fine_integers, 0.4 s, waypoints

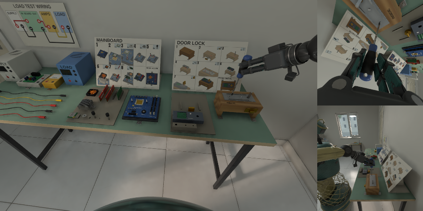R 723 -271 1064, 65 43 -63, -56 83 -2, 32. Camera 132 12 1343, 73 12 -68, 16 -99 0
72302,-27085,106435,-6828,21617,2932,3223

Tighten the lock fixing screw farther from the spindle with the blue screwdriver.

72701,-26555,105874,-6819,21610,2933,0
